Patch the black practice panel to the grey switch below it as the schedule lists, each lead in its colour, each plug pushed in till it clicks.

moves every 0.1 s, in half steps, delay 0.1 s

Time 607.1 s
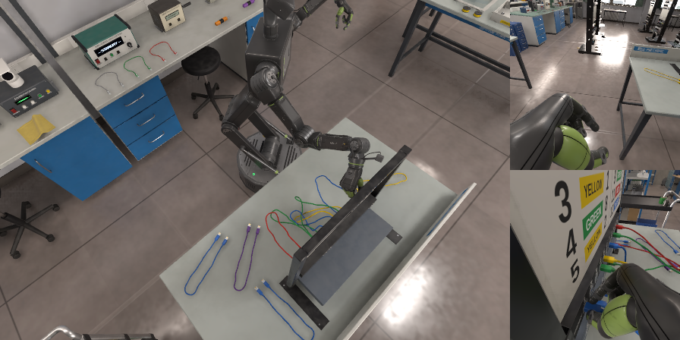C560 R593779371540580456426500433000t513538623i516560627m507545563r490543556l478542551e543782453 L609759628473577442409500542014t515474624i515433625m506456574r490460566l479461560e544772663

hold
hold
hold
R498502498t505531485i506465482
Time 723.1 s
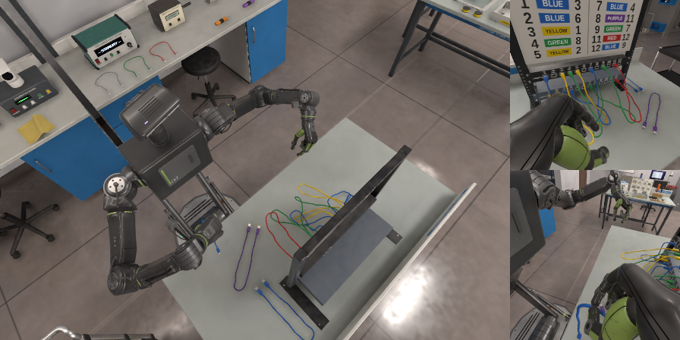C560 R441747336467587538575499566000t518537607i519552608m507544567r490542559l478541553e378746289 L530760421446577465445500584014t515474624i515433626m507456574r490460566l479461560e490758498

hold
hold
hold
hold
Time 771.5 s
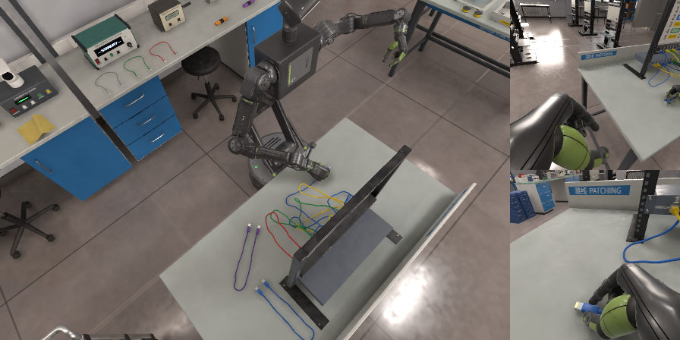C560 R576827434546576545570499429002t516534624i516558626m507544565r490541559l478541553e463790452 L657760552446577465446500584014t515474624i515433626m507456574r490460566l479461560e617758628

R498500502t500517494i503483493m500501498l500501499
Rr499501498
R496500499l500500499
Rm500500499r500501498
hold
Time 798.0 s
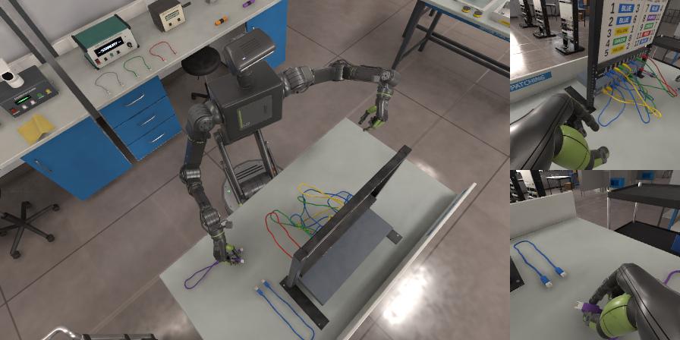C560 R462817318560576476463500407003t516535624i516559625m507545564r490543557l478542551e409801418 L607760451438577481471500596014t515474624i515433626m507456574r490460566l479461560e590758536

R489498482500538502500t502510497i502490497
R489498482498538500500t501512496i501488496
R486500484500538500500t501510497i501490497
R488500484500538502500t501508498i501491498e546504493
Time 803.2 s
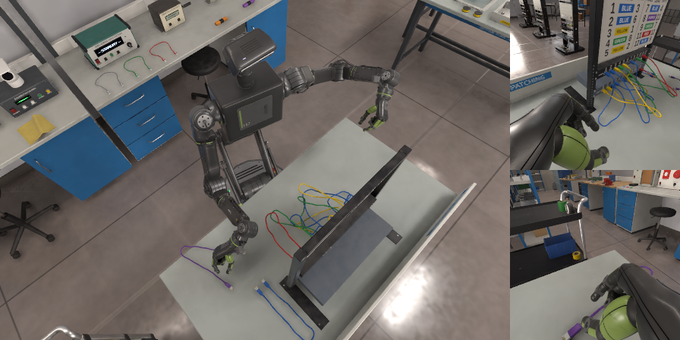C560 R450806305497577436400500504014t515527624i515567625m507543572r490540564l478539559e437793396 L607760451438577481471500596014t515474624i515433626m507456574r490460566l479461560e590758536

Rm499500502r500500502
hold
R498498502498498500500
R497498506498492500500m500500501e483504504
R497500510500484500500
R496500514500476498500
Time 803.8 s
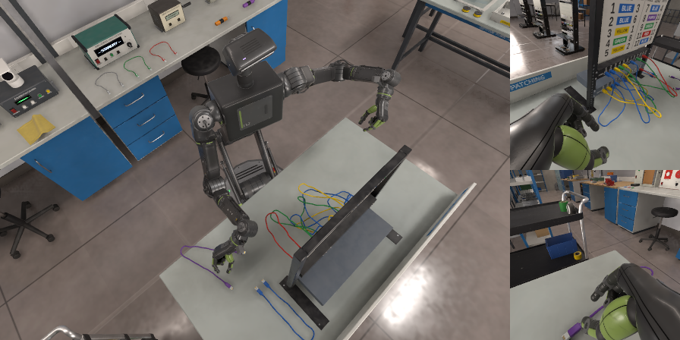C560 R450805305500576435400500500014t515526624i515567625m506543574r490540566l478539559e434794397 L608760451438577481471500596014t515474624i515433626m507456574r490460566l479461560e590758536

R497500520500470498500
R497500522500466500500
R497500522500464500500
R497500520500464500500
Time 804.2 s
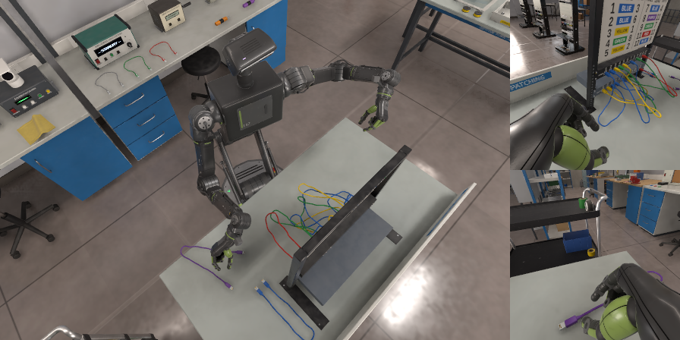C560 R451806309514576437403500477014t515526624i515567625m506543574r490540566l478539559e424798404 L607760451438577481471500596014t515474624i515433626m507456574r490460566l479461560e590758536

R497500520500464500500e442506524
R497500520500464498500e440502523
R497500520500464498500e442498524
R499500520500464500500e444494524
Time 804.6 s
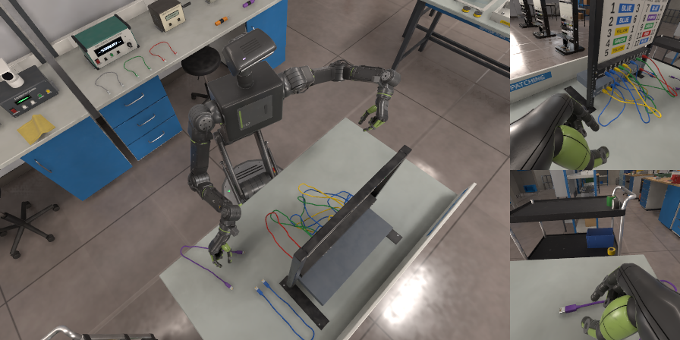C560 R452806314531576443412500452014t515526624i515567625m506543574r490540566l478539559e411799409 L607760451438577481471500596014t515474624i515433626m507456574r490460566l479461560e590758536

R499502520500466500500e442490522
R497502520500466500500
R497500520500464500500
R499500520502464498500
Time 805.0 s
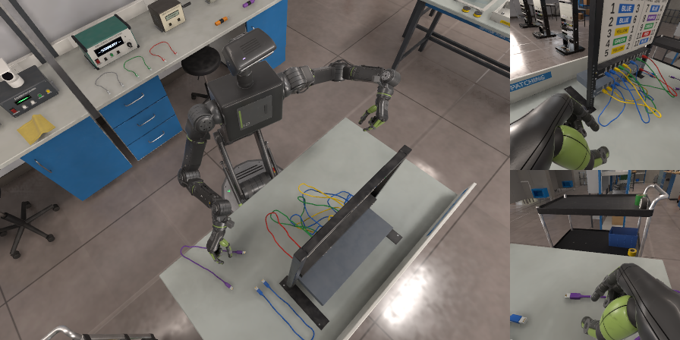C560 R452806319544576453428499431014t515526624i515567625m506543574r490540566l478539559e399796414 L607760451438577481471500596014t515474624i515433626m507456574r490460566l479461560e590758536

R499500518502464498500
R499502518500464500500
R499508520500464500500
R501518522500464500500
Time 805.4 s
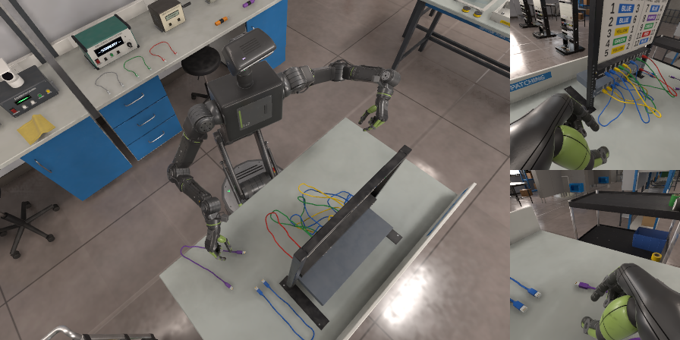C560 R453807324555577467449500414014t515526624i515567625m506543574r490540566l478539559e388790417 L607760451438577481471500596014t515474624i515433626m507456574r490460566l479461560e590758536

R501526522500464500500e448464510
R501534522500464498500e450462507
R501538522500466498500e457462502
R501538522500468500500e464462497
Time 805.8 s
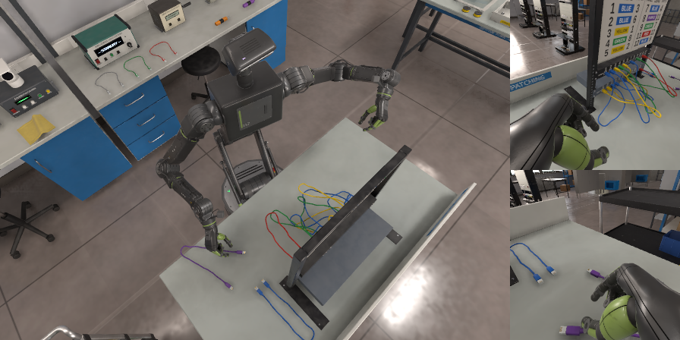C560 R454813329562576482473500404014t515526624i515567625m506543574r490540566l478539559e378783418 L607760451438577481471500596014t515474624i515433626m507456574r490460566l479461560e590758536

R501528518500474500500
R500518512500482500500
R501510506
hold
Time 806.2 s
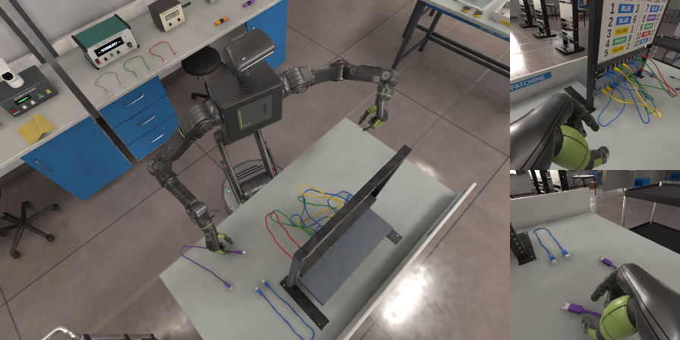C560 R455819333564577493490499401014t515526624i515567625m506543574r490540566l478539559e374778417 L607760451439577481471500596014t515474624i515433626m507456574r490460566l479461560e590758536

hold
hold
R509504495500498500500
R522510491
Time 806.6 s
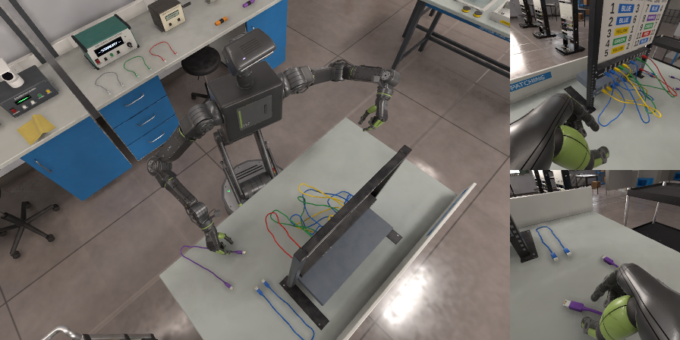C560 R455820333564577493490499400014t515526624i515567625m506543574r490540566l478539559e374778416 L607760451439577481471500596014t515474624i515433626m507456574r490460566l479461560e590758536

R532516487502496498500
R539522484502496498500
R530524488
R515524496500498500500
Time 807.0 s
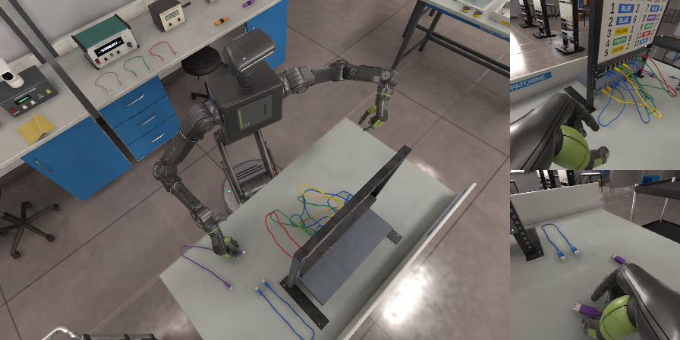C560 R463824330565576496493500400014t515526624i515567625m506543574r490540566l478539559e381783413 L607760451438577481471500596014t515474624i515433626m507456574r490460566l479461560e590758536

R502518498
R498510500
R498504500
R498502502
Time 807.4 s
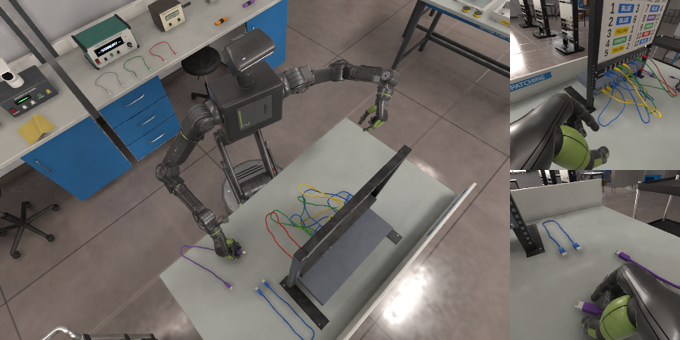C560 R463827329565576496493500400014t516526624i515567625m506543574r490540566l478539559e382784413 L607760451438577481471500596014t515474624i515433626m507456574r490460566l479461560e590758536

hold
Rt499500500
R498502500
R496498499
R494496499t499504500i500495500
hold
R498496500t500504500i500495500
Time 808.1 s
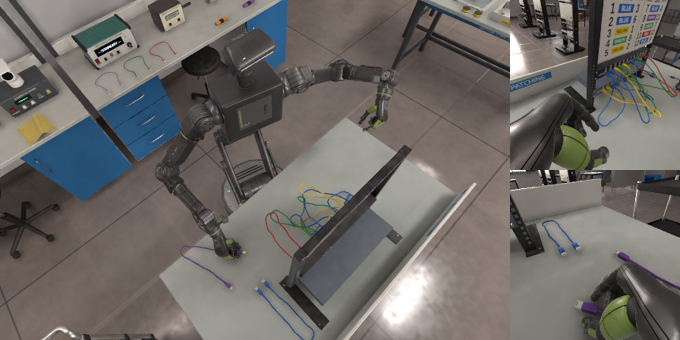C560 R463827329565576496493500400011t515528624i515565626m506543574r490540566l478539559e382784413 L607760451438577481471500596014t515474624i515433626m507456574r490460566l479461560e590758536

Rt500504500i500494500
Rt500504500i500495500
Rt500504500i501494500
Rt500502500i500499500
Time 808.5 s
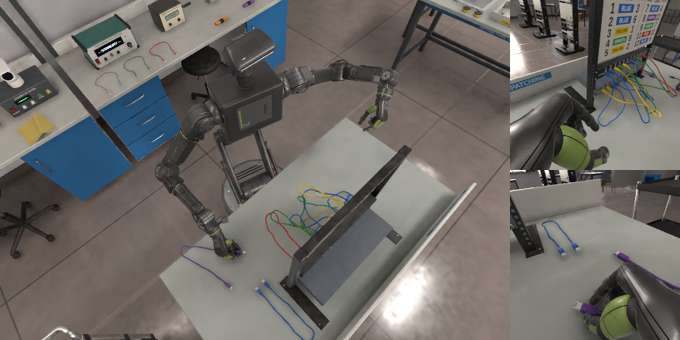C560 R463826329565576496493500400004t515532624i516559626m506543574r490540566l478539559e382784413 L607760451438577481471500596014t515474624i515433626m507456574r490460566l479461560e590758536

Rt501503499i501495498m500500499
Rt501507498i501492497m500500497r500500497l501500498
R500504500
R500506500t500508498m500500497l501501497
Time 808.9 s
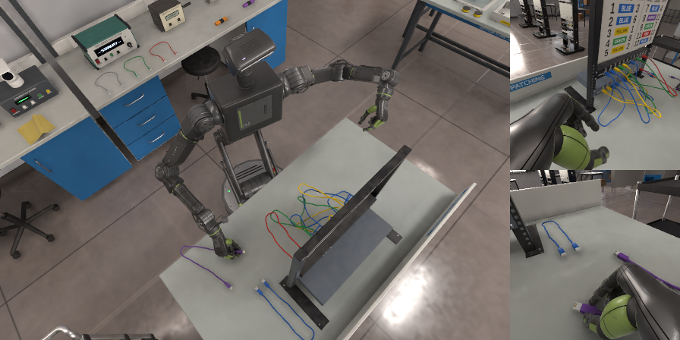C560 R463826329565576496493500400003t515533624i516558625m506543573r490540564l479539558e382784413 L607760451438577481471500596014t515474624i515433626m507456574r490460566l479461560e590758536

R498508500i501493498m500500497r500500497
R498512500m500500497l500500498
Rm500500497r500500497l500500498
hold
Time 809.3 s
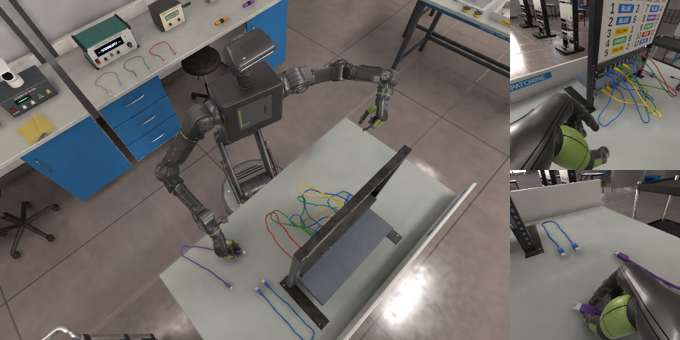C560 R463827329565576495493500400003t516533624i516557625m506544569r490540561l479540555e382784413 L607760451438577481471500596014t515474624i515433626m507456574r490460566l479461560e590758536

Rm500500497r500501497l500501498
hold
Rt499510497i501492498m500500497l500501498
R500506502t500515495i502487495m500501498r499501499
R500502502t500518494i503484494m500501498r499501499
R500500500m500501498l500501499
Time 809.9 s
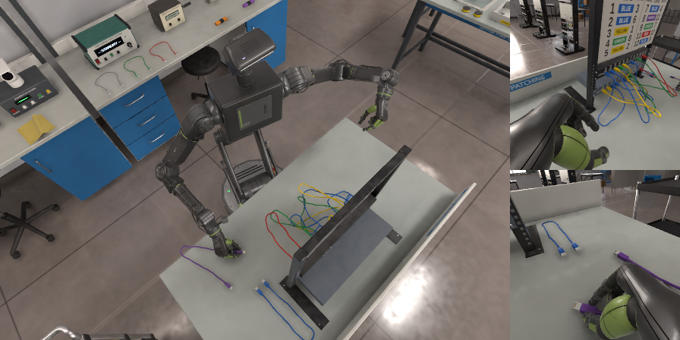C560 R463827329565576496493500400002t516533624i516557625m506544565r490541558l478541552e382784413 L607760451438577481471500596014t515474624i515433626m507456574r490460566l479461560e590758536

Ri503483494r500501498
hold
hold
R498494500
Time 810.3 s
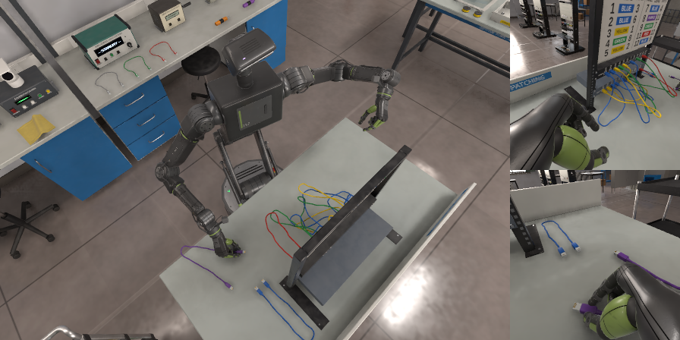C560 R463827329565576496493500400003t515534624i516557626m506545563r490542556l478542551e382784413 L607760451438577481471500596014t515474624i515433626m507456574r490460566l479461560e590758536

R500484500
R502464500500502500500
R505450505500506500500
R520440513500512500500
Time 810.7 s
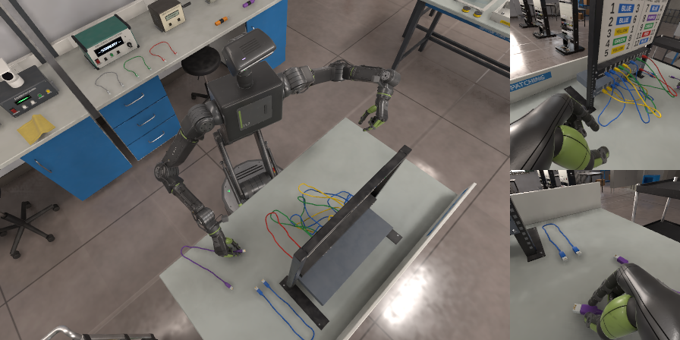C560 R463820330564576495491500400002t514534624i516557626m506545563r490542556l478542551e381783412 L607760451438577481471500596014t515474624i515433626m507456574r490460566l479461560e590758536

R537436522500520500500t504517494r500501500
R550434528500528500500
R558436533500534502500
R565440536500536502500e594552492
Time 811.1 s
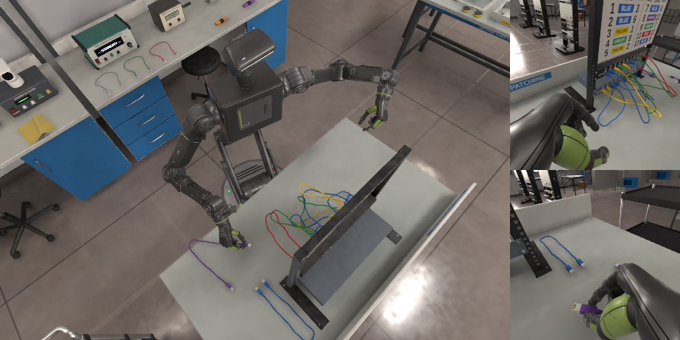C560 R473807335562577483472501404002t515534624i516557626m506545563r490543556l478542551e392792414 L607760451439577481471500596014t515474624i515433626m507456574r490460566l479461560e590758536

R569446537500538500500e607544486
R571450537500538500500
R574454535500536500500
R578460534500534500500
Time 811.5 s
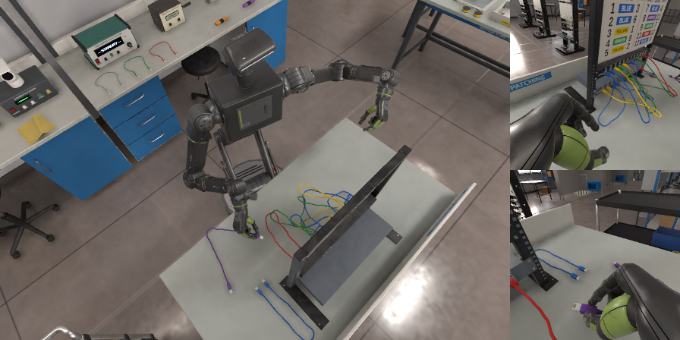C560 R488796342555577466447501415002t515534624i516557626m506545563r490543556l478542551e417800411 L607760451438577481471500596014t515474624i515433626m507456574r490460566l479461560e590758536

R581468528500534500500
R585482515500532500500e623492486
R585498499500526500500
R572516477500516502500
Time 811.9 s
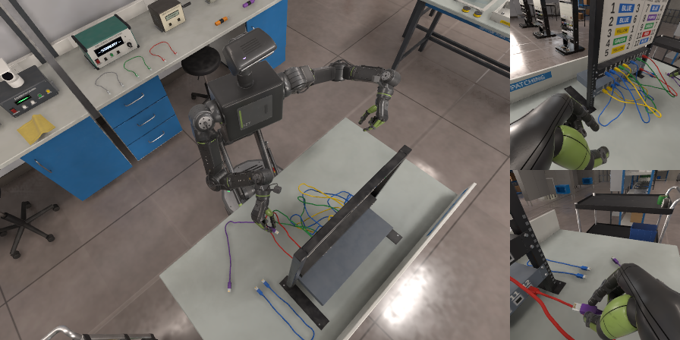C560 R506792344546577455429501430002t515534624i516557626m506545563r490543556l478542551e443800408 L608760451438577481471500596014t515474624i515433626m507456574r490460566l479461560e590758536

R559532458500508500500
R546536448t502517494i503481492
R540530447
R538524449e528478476
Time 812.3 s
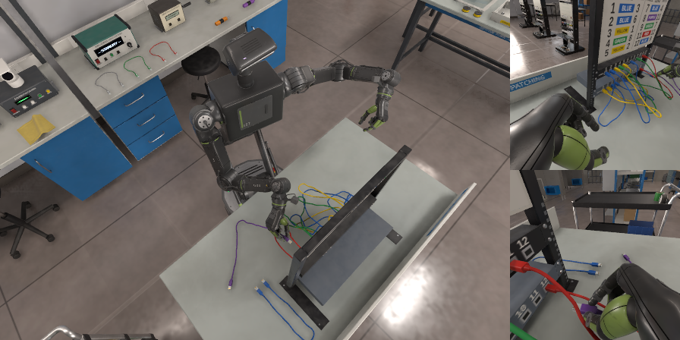C560 R518799334544577453426501432002t515534624i516557626m506545563r490543556l478542551e453796405 L607760451439577481471500596014t515474624i515433626m507456574r490460566l479461560e590758536

R536520451
R533518454e524472473
R528514460e517468466
R519510468e512474474
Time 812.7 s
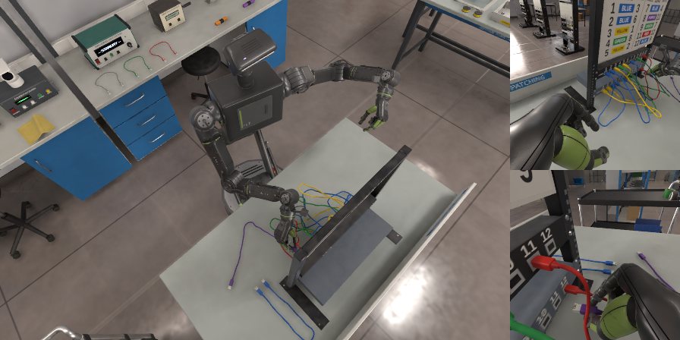C560 R526804324544577453426501432002t514534624i516557626m506545563r490543556l478542551e458790399 L608760451438577481471500596014t515474624i515433626m507456574r490460566l479461560e590758536

R509506479
R505500493
hold
hold
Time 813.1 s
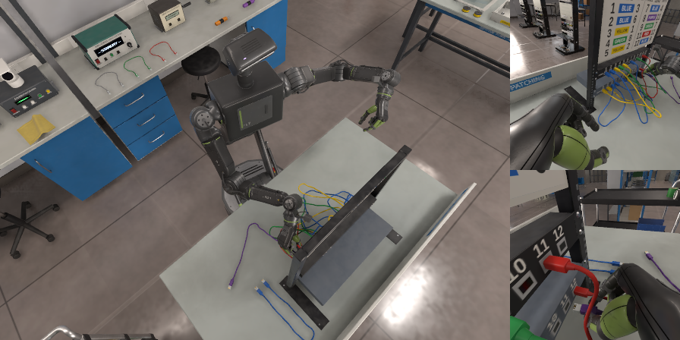C560 R527805321544577453426501432002t514534624i516557626m506545563r490543556l478542551e459788397 L607760451438577481471500596014t515474624i515433626m507456574r490460566l479461560e590758536

hold
hold
hold
R502498498500506500500
R507496497500510500500e520482491
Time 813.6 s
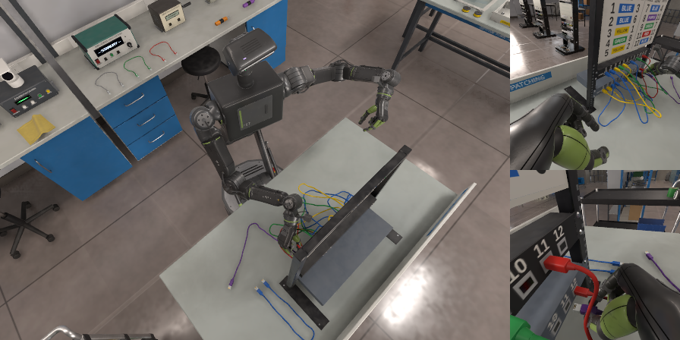C560 R527805321543577453425501433002t514534624i516557626m506545563r490543556l478542551e460787398 L607760451438577481471500596014t515474624i515433626m507456574r490460566l479461560e590758536

R509496497500508500500e514480486
R507496497e508484487
R503496496500502500500
hold
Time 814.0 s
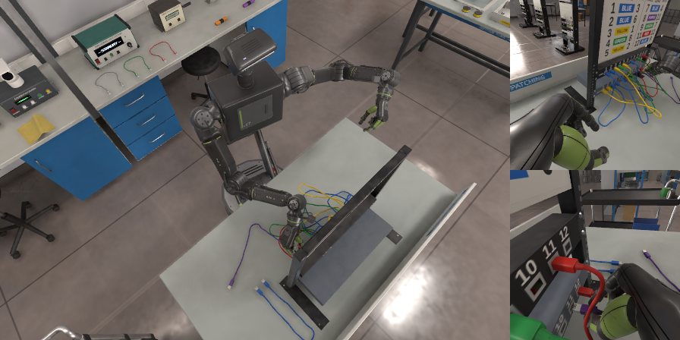C560 R529804320541577451423501436002t514534624i516557626m506545563r490543556l478542551e462784395 L607760451438577481471500596014t515474624i515433626m507456574r490460566l479461560e590758536

hold
R498498502
hold
R500498502
R500498500e499492492
